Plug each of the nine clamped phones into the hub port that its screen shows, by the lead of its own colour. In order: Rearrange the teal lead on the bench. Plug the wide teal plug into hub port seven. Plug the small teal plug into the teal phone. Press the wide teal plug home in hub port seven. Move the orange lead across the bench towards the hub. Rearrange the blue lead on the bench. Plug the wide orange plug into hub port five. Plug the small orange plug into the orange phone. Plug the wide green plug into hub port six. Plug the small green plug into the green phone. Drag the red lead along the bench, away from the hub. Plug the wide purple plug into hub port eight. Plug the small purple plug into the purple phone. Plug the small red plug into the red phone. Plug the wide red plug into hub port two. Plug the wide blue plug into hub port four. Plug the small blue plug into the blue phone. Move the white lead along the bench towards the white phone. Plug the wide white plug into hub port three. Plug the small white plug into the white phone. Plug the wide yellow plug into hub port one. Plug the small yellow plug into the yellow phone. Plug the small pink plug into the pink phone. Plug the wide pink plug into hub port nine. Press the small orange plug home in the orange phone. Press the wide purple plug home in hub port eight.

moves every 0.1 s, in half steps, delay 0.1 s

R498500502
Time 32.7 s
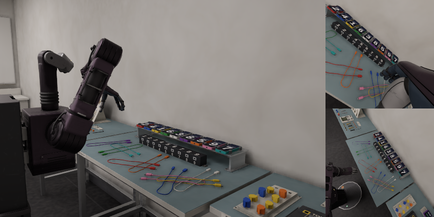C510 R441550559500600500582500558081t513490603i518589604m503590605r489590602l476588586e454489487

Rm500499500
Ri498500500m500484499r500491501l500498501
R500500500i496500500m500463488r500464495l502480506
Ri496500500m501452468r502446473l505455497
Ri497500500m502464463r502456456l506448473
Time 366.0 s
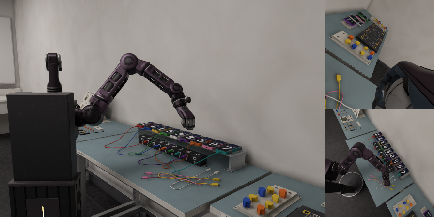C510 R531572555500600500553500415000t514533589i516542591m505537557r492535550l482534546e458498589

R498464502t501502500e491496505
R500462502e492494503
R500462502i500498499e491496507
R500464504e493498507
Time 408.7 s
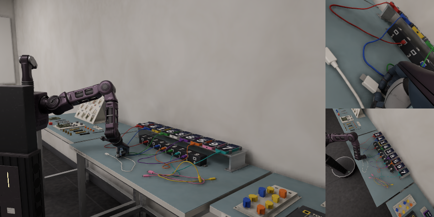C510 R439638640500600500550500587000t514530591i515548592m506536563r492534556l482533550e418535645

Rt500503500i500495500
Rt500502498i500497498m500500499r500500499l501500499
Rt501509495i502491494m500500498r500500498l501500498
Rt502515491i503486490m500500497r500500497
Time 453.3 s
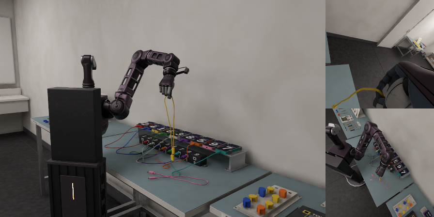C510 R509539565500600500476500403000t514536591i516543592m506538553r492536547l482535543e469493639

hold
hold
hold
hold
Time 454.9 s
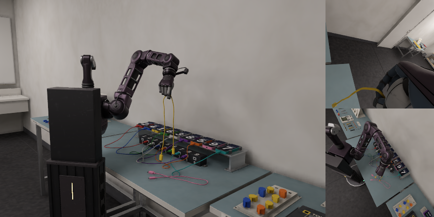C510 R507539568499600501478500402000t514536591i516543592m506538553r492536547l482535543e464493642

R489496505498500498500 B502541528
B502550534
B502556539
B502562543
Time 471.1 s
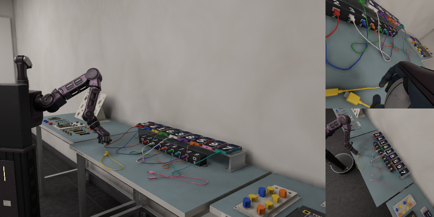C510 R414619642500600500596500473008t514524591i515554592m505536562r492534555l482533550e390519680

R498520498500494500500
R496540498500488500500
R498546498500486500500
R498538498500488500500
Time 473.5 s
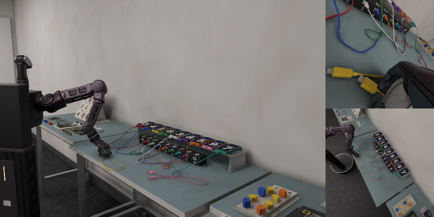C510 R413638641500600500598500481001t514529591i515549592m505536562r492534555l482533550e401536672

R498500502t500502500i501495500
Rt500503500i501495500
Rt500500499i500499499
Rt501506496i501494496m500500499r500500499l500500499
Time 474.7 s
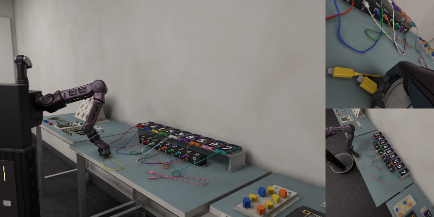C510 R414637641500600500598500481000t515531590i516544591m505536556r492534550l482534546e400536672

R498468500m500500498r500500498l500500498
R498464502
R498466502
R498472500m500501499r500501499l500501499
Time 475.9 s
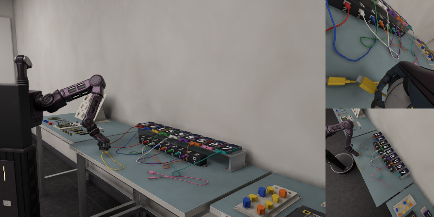C510 R413629641500600500598500481000t515531590i516544591m505537553r491535547l482535543e397529676

R511476522500512498500
R525454545500524498500e458442545
R540448571500538498500
R552454587500550498500
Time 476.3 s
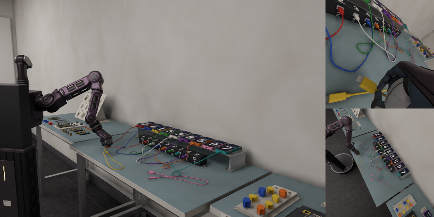C510 R419621649501600500594499465000t515531590i516544591m505537553r491535547l482535543e389520686

R556462598500554500500
R558468602502556500500
R558488602502554498500
R558514600502550498500
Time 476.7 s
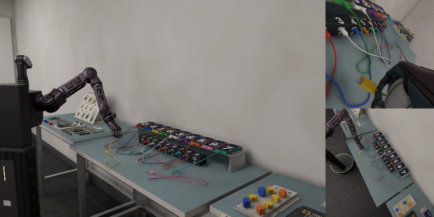C510 R431615671502600501572499431000t515531590i516544591m505537553r491535547l482535543e375521708

R561538592502538500500
R563550580502526500500
R558550566502516500500
R552542555502508500500
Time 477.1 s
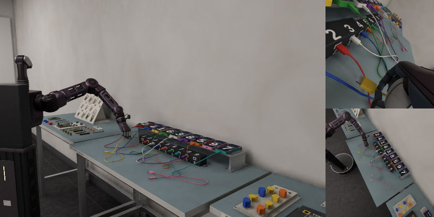C510 R445625689502600501555500417000t515531590i516544591m505537553r491535547l482535543e376542718

R543528542
R532516532500502498500
R524508521
R514504514
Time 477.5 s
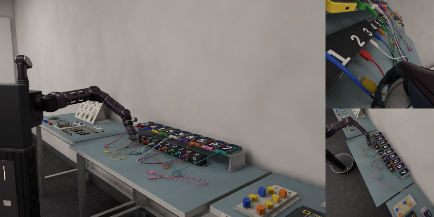C510 R452630696502600501554499416000t515531590i516544591m505537553r491535547l482535543e379552717

R507500505
hold
hold
hold
hold
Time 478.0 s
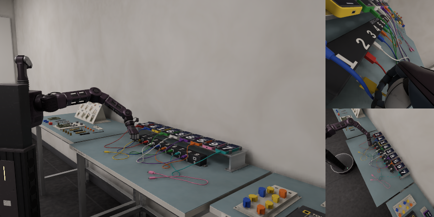C510 R454631697503600501554500416000t515531590i516544591m505537553r491535547l482535543e380553716

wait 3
R500496500
R502496502500502502500
R501496504
R502498502
R503498504
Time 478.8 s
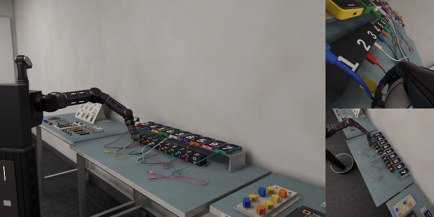C510 R455630698502600501553500415000t515531590i516544591m505537553r491535547l482535543e381553716

hold
R502500502
R503498504
R505498505
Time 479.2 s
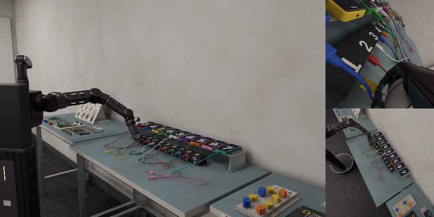C510 R456630699502600501553500415000t515531590i516544591m505537553r491535547l482535543e381554715

R505498505
R503500504
R505500507
R507500509
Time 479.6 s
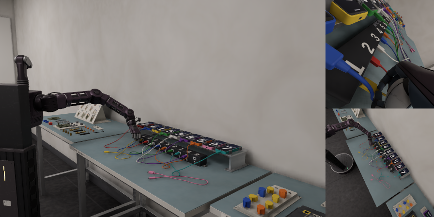C510 R457630700501600501553500415000t514532590i516544591m505537553r491535547l482535543e382556714

R507500509
R507500511502500498500
R506498513
R508498515
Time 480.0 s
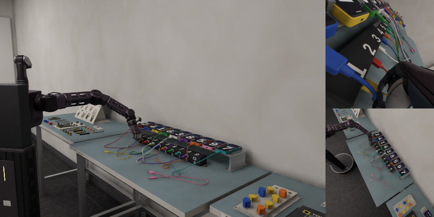C510 R458630700502600502552500415000t512532590i516544591m505537553r491535547l482535543e383557714

R510500517
hold
hold
R498500502r500501500
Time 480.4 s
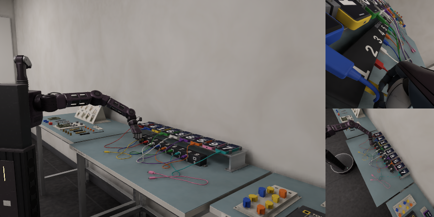C510 R458630701502600502552500415000t511532590i516544591m505537553r491535547l482535543e384558713

R493500495t505509495i502491494m500500502r500500501l500500501
R490500497t503500499i500502499m500500505r500499505l501499504
R492492497t503494501i499510500m500499507l500499504
R494456497t502492501i499511500m500500505r500499506l501499505
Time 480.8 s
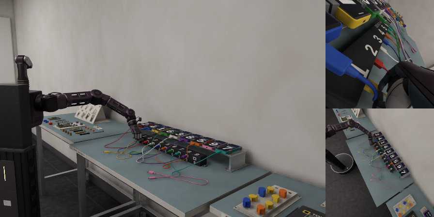C510 R458630701502600502553500415000t514531590i516547591m505537558r491535551l482534546e383555714

R494418497500502500500t501492501m500500502r500499504
R481404492500518500500t500496500i499503500m500500503l501499502
R468410482500534502500t500499500l500500501
R455446474500552502500r500500501l500500501
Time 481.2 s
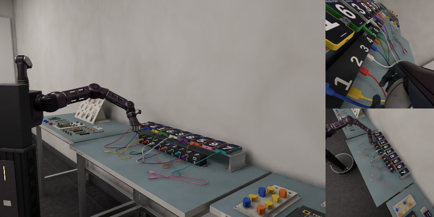C510 R454612699502600502542501409009t515524590i515555591m505536562r491534555l482533549e379543715

R446482467500566502500t500501500
R440504466500572502500
R440508466500572502500
R438508464500572502500
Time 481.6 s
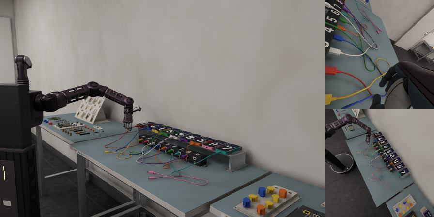C510 R443611692502600502493502400008t515525590i515555591m505536562r491534555l482533550e378543716

R438508462500574502500
R440508464500574502500e521484474
R440508464502572502500e527462459
R440510464502572502500e530456449
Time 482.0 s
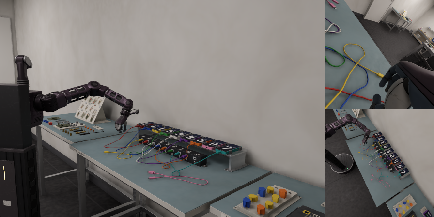C510 R430613685502600501442502418008t515525590i515555591m505536562r491534555l482533550e381539712

R440512464500572502500e528464449
R440516464500572502500e529468445
R442520465502572502500e530468437
R446522465502572500500e527476441
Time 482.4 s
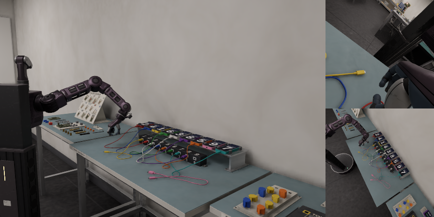C510 R418616677501600501408502460008t515525590i515555591m505536562r491534555l482533550e387531700

R448522465500572502500e526480439
R454518468500572502500e523486442
R463512469500570502500e521490446
R470506468500570500500e518484438
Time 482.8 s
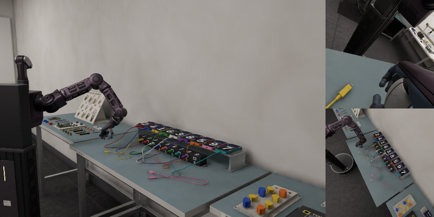C510 R408620670501600501401501512008t515525590i515555591m505537562r491534555l482533550e392527688

R473502471500570500500e516486439
R477500471500572500500
R480498469500572500500
R481498472500570500500
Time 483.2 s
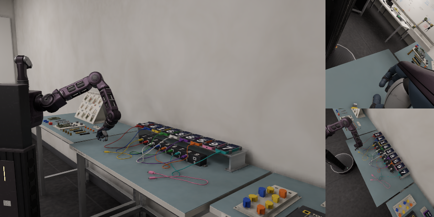C510 R404621664501600500421501562008t515525590i515555591m505536562r491534555l482533550e394524677

R481498472500570502500
R481498472500570502500
R481496472500572500500
R480496469500572500500
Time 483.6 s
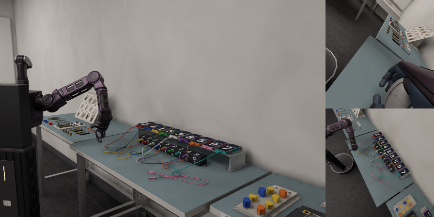C510 R400620657500600500463500593008t515525590i515555591m505537562r491534555l482533550e395523671

R480498469500572500500
R479498471500570500500
R481498473500568500500
R481498473500568500500
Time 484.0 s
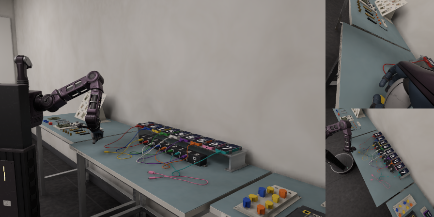C510 R396620651500600500516500599008t515525590i515555591m505537562r491534555l482533550e396523665

R483498476500562500500
R484498480500552500500
R488498484498540500500
R493498493498522500500
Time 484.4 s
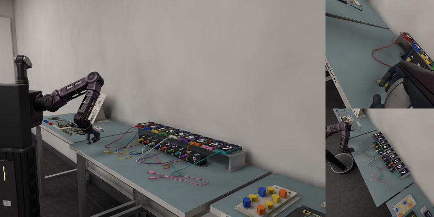C510 R393620646500600500553500585008t515525590i515555591m505537562r491534555l482533550e396524662

hold
hold
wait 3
R498500504
hold
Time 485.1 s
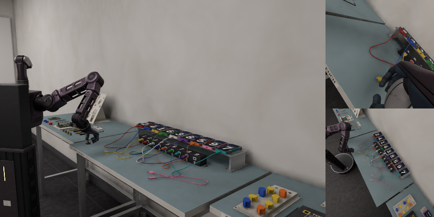C510 R393620646500600500555500583008t515525590i515555591m505537562r491534555l482533550e396524662

hold
hold
B498498504
B492492515
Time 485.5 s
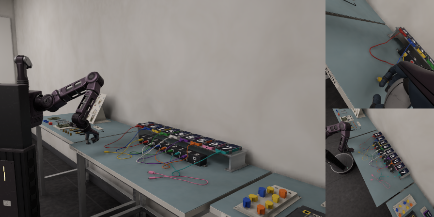C510 R393620646500600500555500584008t515525590i515555591m505536562r491534555l482533550e397524663

B484483531
B476474547
B470468559
B466463567
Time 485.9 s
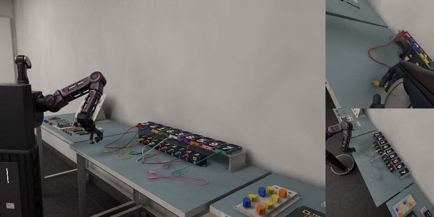C510 R401620650500600500544500590008t515525590i515555591m505537562r491534555l482533550e402524666

B465461570
B466461569
B469465563
B473470554
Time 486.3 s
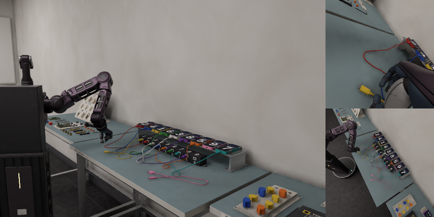C510 R414620656500600500525500597008t515525590i515555591m505536562r491534555l482533550e411524673

B479477542
B487486526
B495495511
hold
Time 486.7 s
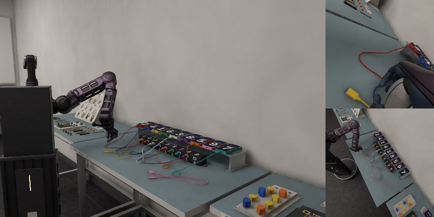C510 R418620660500600500516500599008t515525590i515555591m505537562r491534555l482533550e414524677

hold
hold
hold
hold
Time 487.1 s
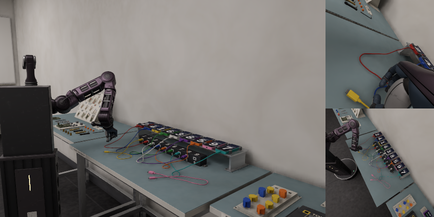C510 R418620661500600500516500599008t515525590i515555591m505536562r491534555l482533550e414524677

hold
hold
R496518501
R496538501500502500500
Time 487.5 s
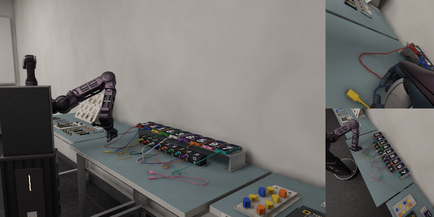C510 R417621661500600500517500599008t515525590i515555591m505536562r491534555l482533550e415525677

R496550501500504500500
R496554501500504500500
R494552501
R496544501
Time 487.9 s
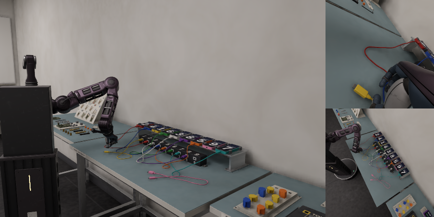C510 R417632661500600500519500598008t515525590i515555591m505536562r491534555l482533550e420534674

R498534502
R498524500
R498514500
hold
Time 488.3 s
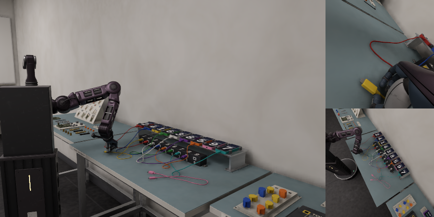C510 R417638661500600500519500598008t515525590i515555591m505537562r491534555l482533550e422539672

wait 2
Rt500504500i501496500
hold
Ri501496500
Rt500502500i500496500
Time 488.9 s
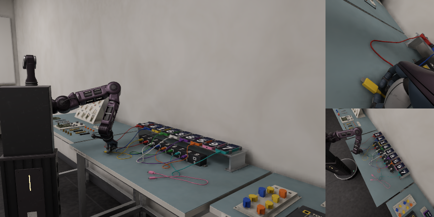C510 R417638661500600500519500598004t515528590i515551591m505537562r491534555l482533550e422539672

Ri500496500
Rt500496500i500496500
Rt500496500i501496500
Ri501496500
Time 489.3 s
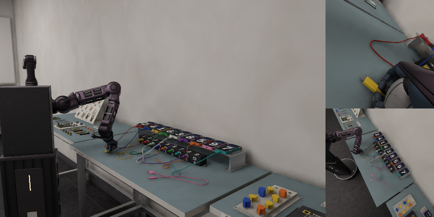C510 R417638661500600500519500598002t515527590i516547591m505537562r491534555l482533550e422539672

Ri501496500
Rt500505498i500498498m500500499r500500499
Rt500505500i500498500m499500500r501500500
hold
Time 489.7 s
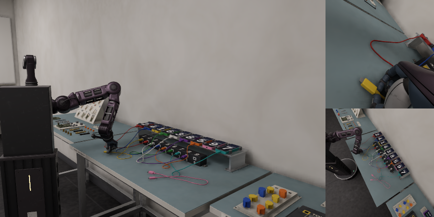C510 R417638661500600500519500598000t515527590i516543591m505537562r492534555l482533550e422539672

Rt500503499i500496499
Rt501510495i502490494m500500498r499500498l500500498
Rt502516491i503485489m501500497
Rr499500497
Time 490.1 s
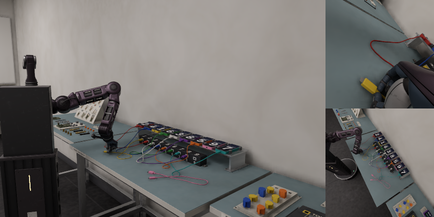C510 R417638661500600500519500598000t514529590i516542591m505536561r492534554l482533549e422539672

Rm500500497l501500498
R498504500r500500498
Rm500500497r500500498l501500498
R498504502r500500498l500500498
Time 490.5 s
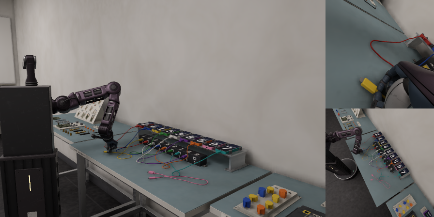C510 R417638661500600500519500598000t515530590i516542591m505537558r491534552l482533547e423539672

R498498502
R496486500m500500498r500500498l500500498
R498472500
R498462502
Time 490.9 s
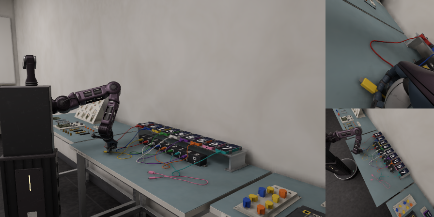C510 R417637661500600500519500598000t515530590i516542591m505537555r492533550l482533545e422537673

R498462502m500501498r500501498l500501499
R498468502
R498478500
R498490500
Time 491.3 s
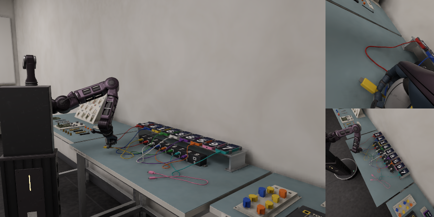C510 R417629661500600500519500598000t515530590i516542591m505538553r492534548l482534544e419532675

hold
Rr500501500l500501499
hold
R500484502500496500500
R503458504500484500500
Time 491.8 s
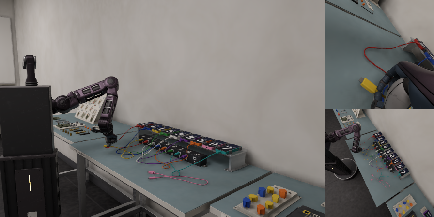C510 R417628661500600500518500598000t515530590i516542591m505538553r492535548l481535543e418530675

R509450507500468500500r500501499
R515458510500454500500
R519472512500444500500e486474500
R521480513500440500500
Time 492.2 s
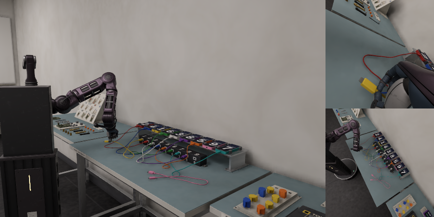C510 R420619663500600500492500600000t515530590i516542591m505538553r492536547l481535543e413523678

R521484513500440500500
R519488512500442500500
R519490512500442500500
R519490512500440500500
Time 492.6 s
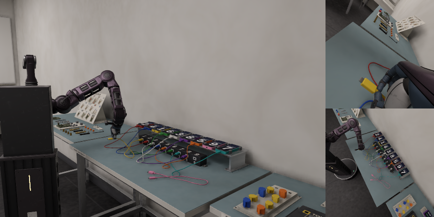C510 R424616665500600500450500586000t515530590i516542591m505538553r492536547l481535543e412523680

R519490512500442500500
R519490512500442500500e501496492
R519492512500440500500e503496488
R519492512500440500500
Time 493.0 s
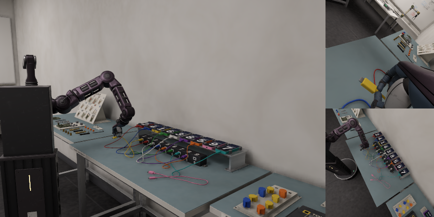C510 R429614668500600500417500556000t515530590i516542591m505538553r492536547l481535543e412522679

R519492512500442500500
R519494512500442500500
R517494512500442500500
R517494510500440500500
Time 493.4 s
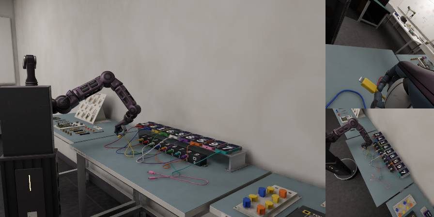C510 R433613670500600499401500515000t515530590i516542591m505538553r492536547l481535543e411524682

R519494510500440500500
R519494512500442500500
R519494512500442500500
R517494510500440500500
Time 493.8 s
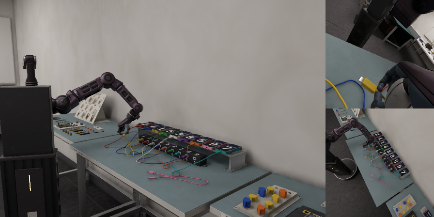C510 R438612673499600499404499471000t515530590i516542591m505538553r492536547l481535543e410525686

R517496508500440500500
R519496510500440500500e491498509
R519494510502442500500e488498513
R519494510502442500500e483500522
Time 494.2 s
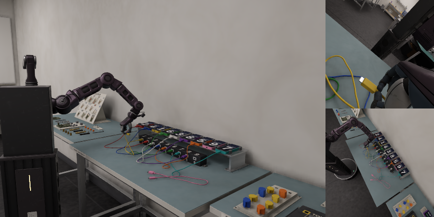C510 R442611675499600499426499432000t515530590i516542591m505538553r492536547l481535543e407525689

R517494508500442500500e481498522
R519494510500440500500e482494516
R519496508500440500500e484492512
R519494508500442498500
